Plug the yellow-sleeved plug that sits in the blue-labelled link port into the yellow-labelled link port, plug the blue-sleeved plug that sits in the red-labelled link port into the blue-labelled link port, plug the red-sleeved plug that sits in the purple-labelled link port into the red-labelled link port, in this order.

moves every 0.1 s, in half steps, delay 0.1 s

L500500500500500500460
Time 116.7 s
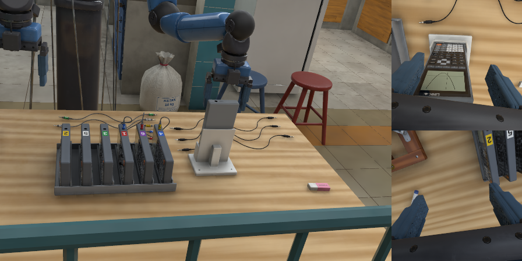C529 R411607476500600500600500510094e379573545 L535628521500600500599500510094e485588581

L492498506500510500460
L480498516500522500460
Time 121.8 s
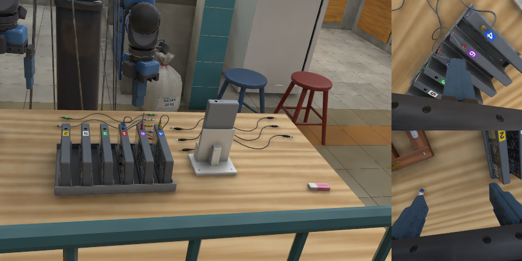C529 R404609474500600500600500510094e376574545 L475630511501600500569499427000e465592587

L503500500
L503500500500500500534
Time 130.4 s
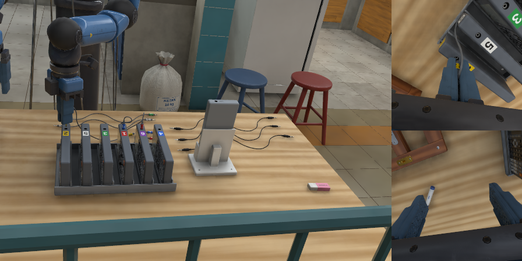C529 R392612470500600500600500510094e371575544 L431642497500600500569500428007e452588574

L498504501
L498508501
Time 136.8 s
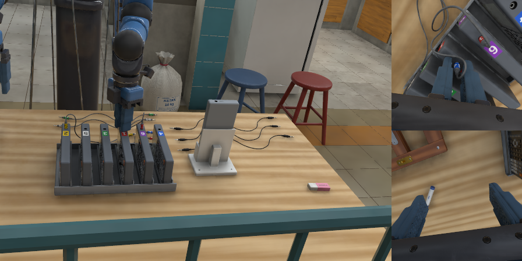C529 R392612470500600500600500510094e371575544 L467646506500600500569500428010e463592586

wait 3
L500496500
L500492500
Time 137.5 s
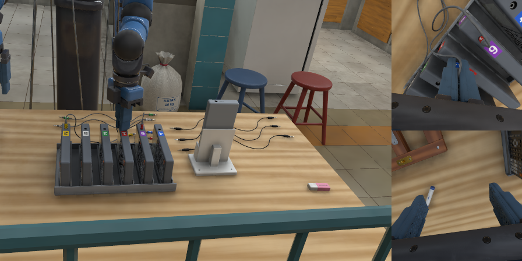C529 R392613470500600500600500510094e371575544 L467646506500600500569500428007e463592586

L500470500500486500500
L502456499499476498500
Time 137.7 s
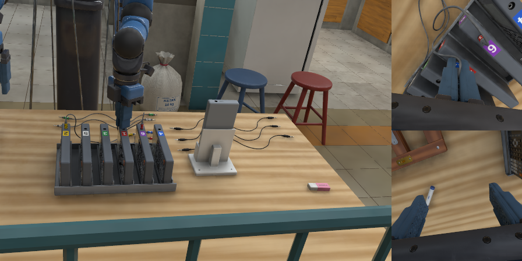C529 R392612470500600500600500510094e371575544 L467644506500600501571501429007e463592586

L508442504500470500500
L519434508500470500500
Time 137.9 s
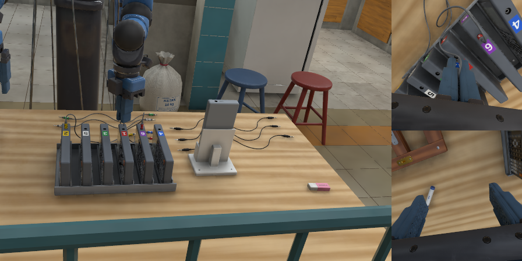C529 R392612471500600500600500510094e371575544 L468638506500600500578500437007e463592585

L544452517500470500500
L567474524501470502500
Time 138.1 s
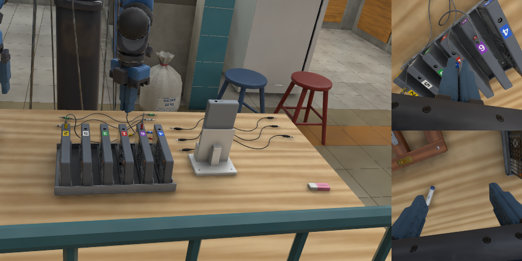C529 R392612470500600500600500510094e371575544 L471631507500600499584500446007e464592585

L578492522503470500500
L579504517502470499500
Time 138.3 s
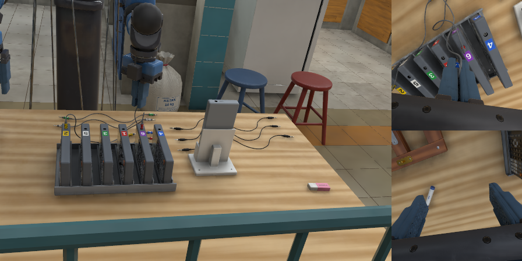C529 R392612470500600500600500510094e371575544 L479629510499600500590501457007e465592586

L566522509499470498500
L546536504499470498500
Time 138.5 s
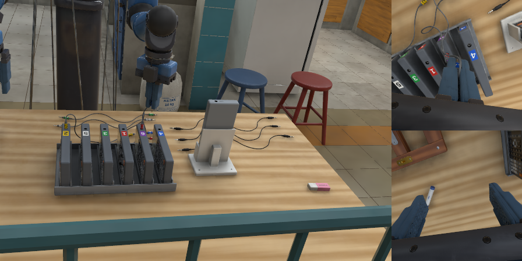C529 R392612471500600500600500510094e371575544 L487630512499600500595501468007e468592586

L524542501502470499500
L508540501502472499500
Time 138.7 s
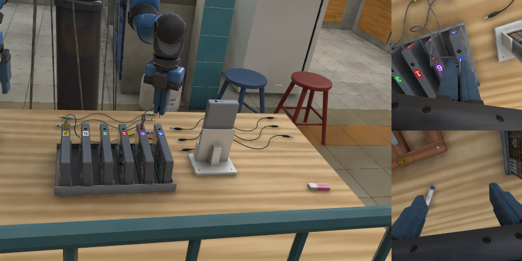C529 R392612471500600500600500510094e371575544 L492635512500600500598501479007e469592587

L501530502499484498500
L498520501
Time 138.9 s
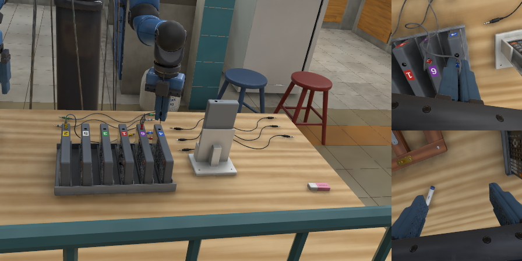C529 R392612470500600500600500510094e371575544 L492639512500600501599500488007e469592587

L500510500
hold
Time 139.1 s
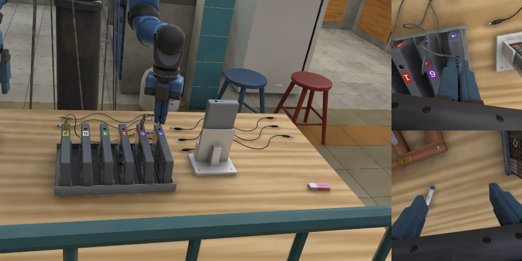C529 R392612470500600500600500510094e371575544 L492641512500600500599500489007e469592588

L500498500
hold
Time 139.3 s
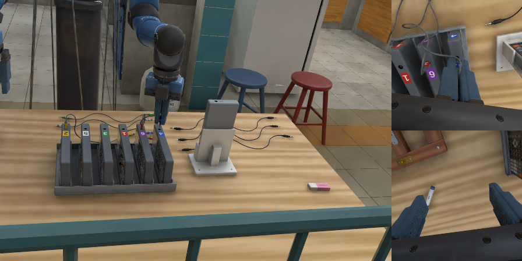C529 R392612471500600500600500510094e371575544 L492641512500600500599500489007e469592588

hold
hold
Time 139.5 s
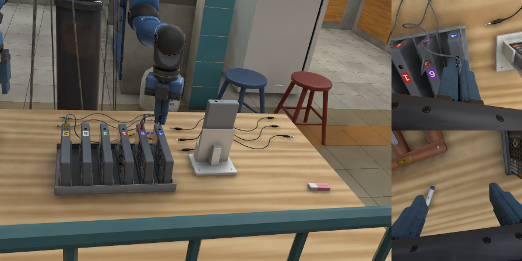C529 R392612470500600500600500510094e371575544 L492641512500600500599500489007e469592588

L500502500
L498506501
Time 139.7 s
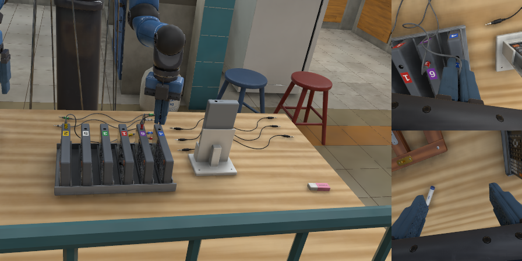C529 R392612470500600500600500510094e371575544 L492641512500600500599500489007e469592588

L498510501
L498512501
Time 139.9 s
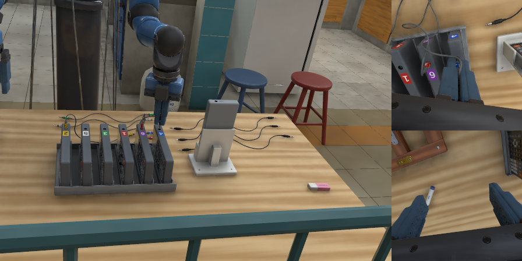C529 R392612470500600500600500510094e371575544 L492642512500600500599500489007e468592588

L500510500
L500510500
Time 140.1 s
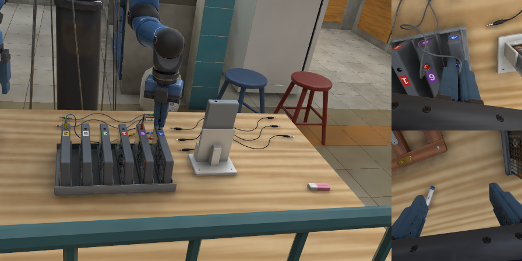C529 R392612470500600500600500510094e371575544 L492644512500600500599500489007e468592588

L500510500
L498512501
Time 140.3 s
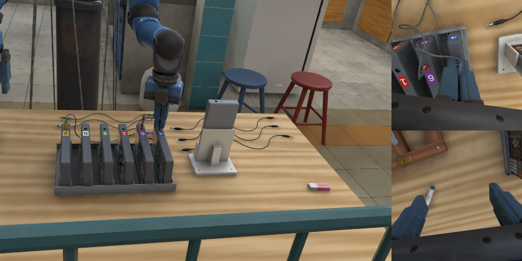C529 R392612471500600500600500510094e371575544 L492644512500600500599500489007e468592588

L498514501
L498516501
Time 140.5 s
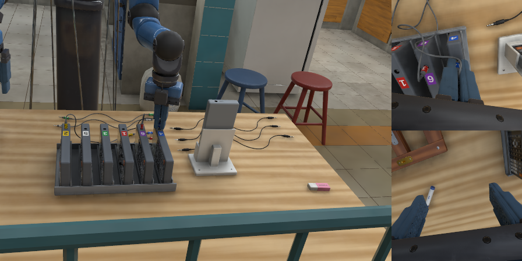C529 R392612471500600500600500510094e371575544 L492645512500600500599500489007e468592588

L498520501
L498522501
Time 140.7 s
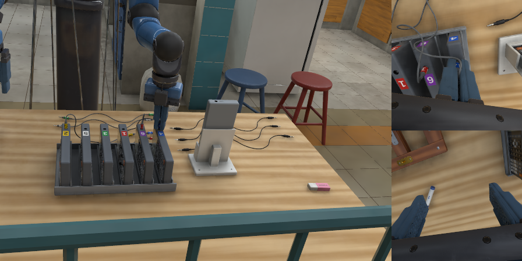C529 R392612471500600500600500510094e371575544 L492646512501600500599499489007e468592588

L502500499500500500500
L500500500
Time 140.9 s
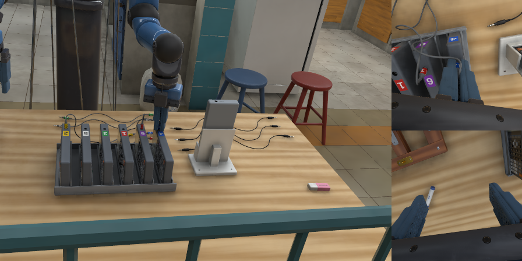C529 R392612471500600500600500510094e371575544 L492646512501600500599499489007e468592588

hold
hold
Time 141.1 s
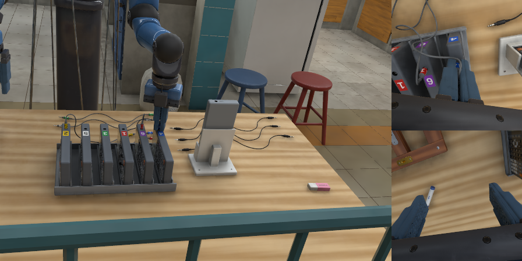C529 R392613470500600500600500510094e370575544 L492646512501600500599499489007e468593589

hold
hold
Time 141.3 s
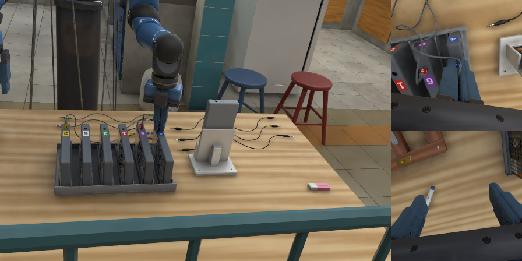C529 R392612471500600500600500510094e371575544 L492646512501600500599499489007e468593589

L498500501501500502500
L498498501
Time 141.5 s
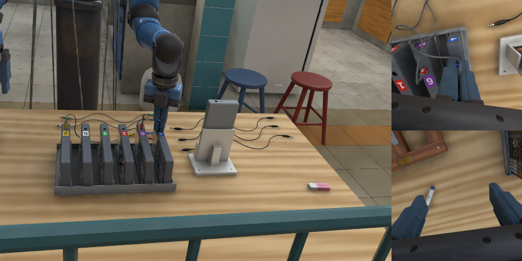C529 R392612471500600500600500510094e371575544 L492646512501600500599499489007e468593589

L498496501
hold
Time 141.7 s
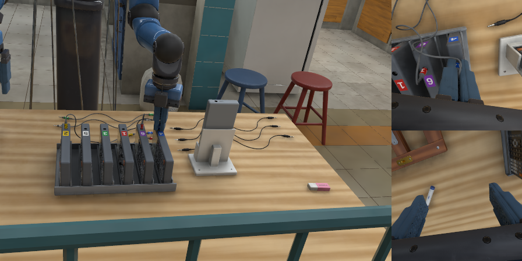C529 R392612470500600500600500510094e371575544 L492646512500600500599500489007e468593588

hold
L498494501500500500528
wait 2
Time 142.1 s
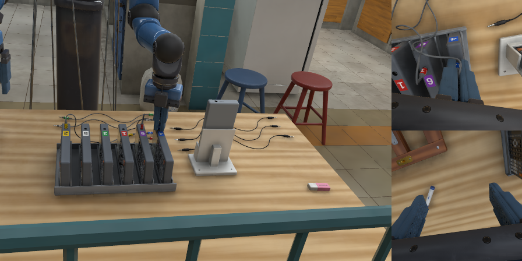C529 R392612470500600500600500510094e371575544 L492646512500600500599500489007e468593588

hold
hold
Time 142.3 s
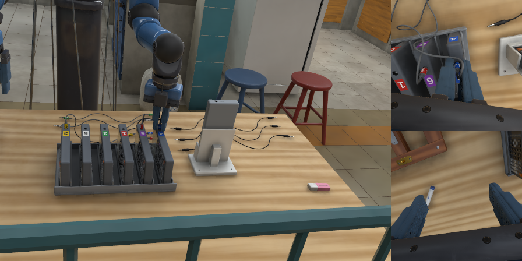C529 R392612470500600500600500510094e371575544 L492646512500600500599500489020e468593588

hold
L500498500
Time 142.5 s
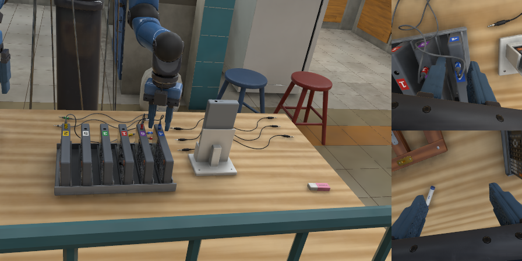C529 R392612471500600500600500510094e371575544 L492646512500600500599500489035e468592588

L502478499
L499454498
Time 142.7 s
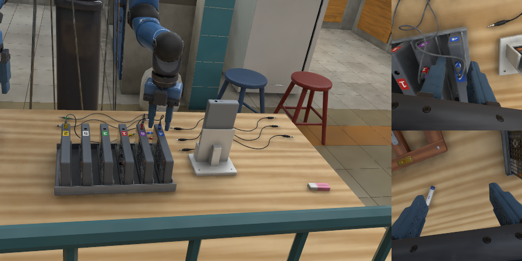C529 R392612471500600500600500510094e371575544 L492645512500600500599500489035e468592588

L486440498
L472442494
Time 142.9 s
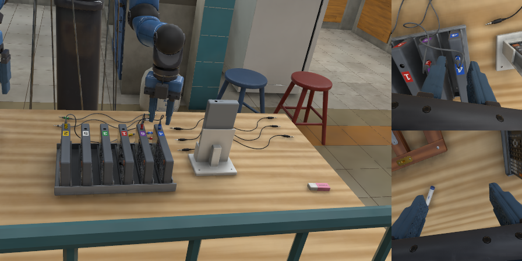C529 R392612470500600500600500510094e371575544 L491639512500600500599500489035e468592588

L460466491
L453496489
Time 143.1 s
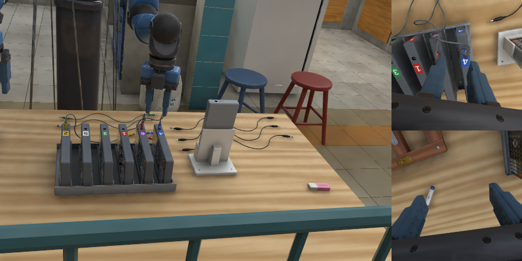C529 R392612471500600500600500510094e371575544 L488633511500600500599500489035e468592587

L461508490
L474508493
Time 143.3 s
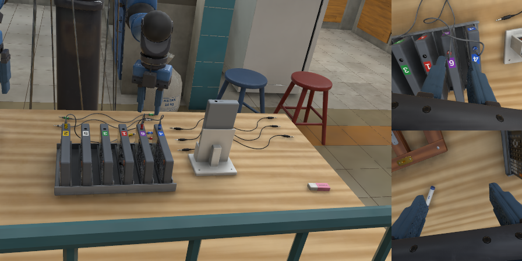C529 R392612471500600500600500510094e371575544 L483633510500600500599500489035e467592586

L485504497
hold
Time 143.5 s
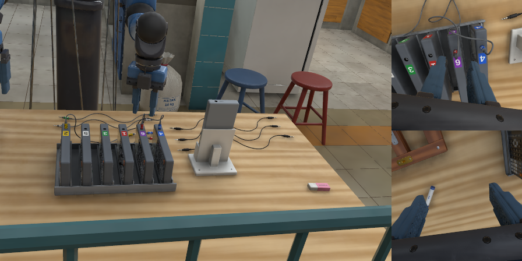C529 R392612470500600500600500510094e371575544 L480634509500600500599500489035e466592586

hold
hold
L500518500
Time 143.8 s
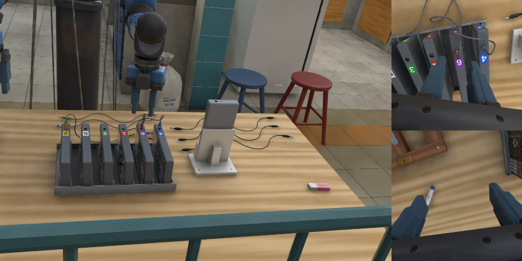C529 R392612470500600500600500510094e371575544 L480634509500600500599500489035e466592586

L500538500
L500544500
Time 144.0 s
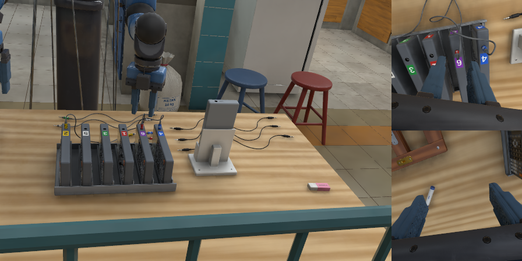C529 R392612471500600500600500510094e371575544 L480636509500600500599500489035e466592586

L500540500
L500532500
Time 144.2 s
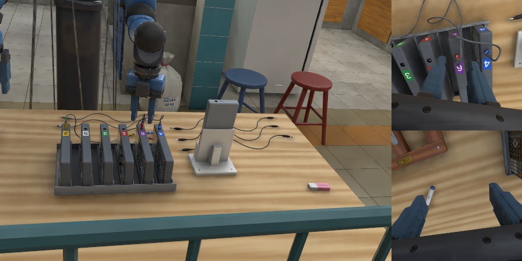C529 R392612470500600500600500510094e371575544 L480641509500600501599500489035e466592587

L498522501
L498510501
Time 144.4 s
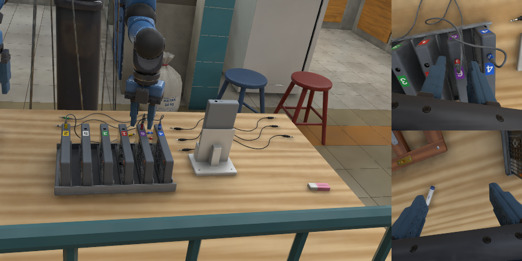C529 R392612470500600500600500510094e371575544 L480645509500600501599500489035e466592587

L500502500
hold
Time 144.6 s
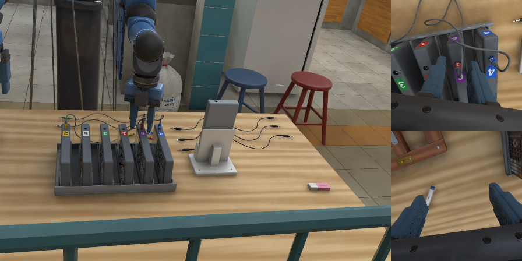C529 R392612470500600500600500510094e371575544 L480646509500600500599500489035e466592587

L500500500500500500466
hold
hold
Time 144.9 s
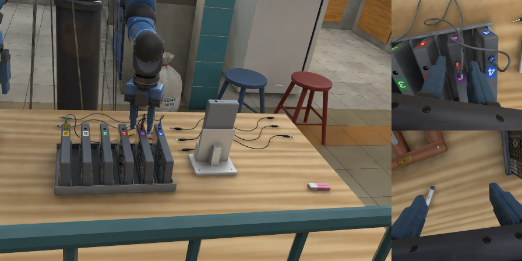C529 R392612470500600500600500510094e371575544 L480646509500600500599500489035e466592587

hold
hold
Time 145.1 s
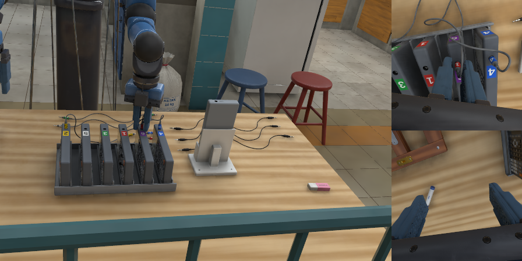C529 R392612470500600500600500510094e371575544 L480646509500600500599500489010e466592587

hold
hold
